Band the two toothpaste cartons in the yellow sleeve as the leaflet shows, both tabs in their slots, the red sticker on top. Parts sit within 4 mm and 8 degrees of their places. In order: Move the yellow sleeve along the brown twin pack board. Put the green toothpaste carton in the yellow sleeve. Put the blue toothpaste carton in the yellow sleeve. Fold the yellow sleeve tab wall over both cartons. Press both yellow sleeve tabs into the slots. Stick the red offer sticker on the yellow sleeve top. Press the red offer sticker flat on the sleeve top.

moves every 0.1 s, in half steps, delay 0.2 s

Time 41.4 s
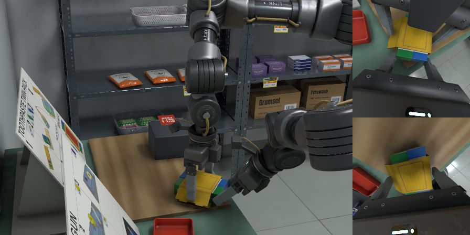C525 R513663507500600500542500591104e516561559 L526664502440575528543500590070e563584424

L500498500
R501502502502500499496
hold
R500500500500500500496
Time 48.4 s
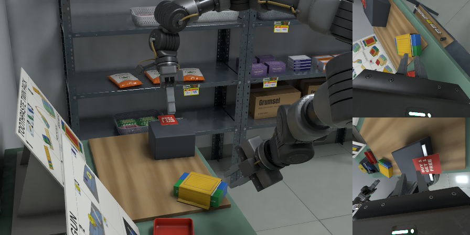C525 R494642576512583446493555583027e546561622 L529649493449572547540568439017e564558410

R490506533492494503500e477512474 L499496496489522512500
R496504514496496501500 L499498498494512506500
R498502507
hold
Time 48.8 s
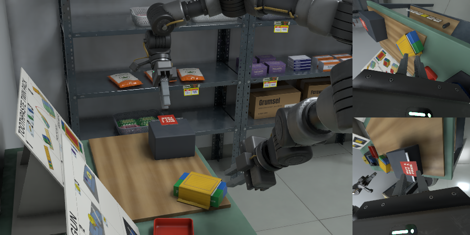C525 R490643588514577438484564575027e541564617 L529648492451571551511562422017e565559406

hold
L502500499501500502500
hold
R502500499 L500500500500500500500
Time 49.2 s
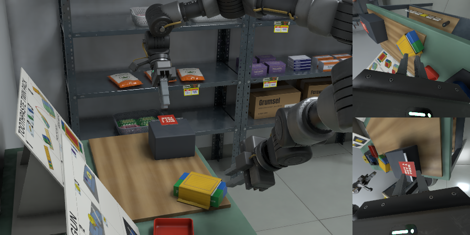C525 R490644589514577437483564575027e539565616 L529648492452571551508561421017e565558406

hold
hold
hold
R500508494
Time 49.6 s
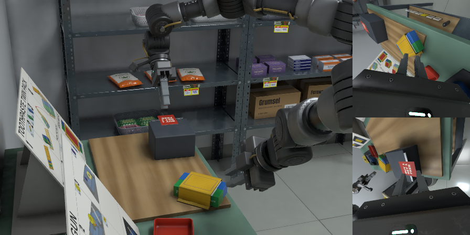C525 R490644589514577437483564575027e540565616 L529648492451571551508561422017e565558406

R501516485
R503526478
R503528478
R504524482
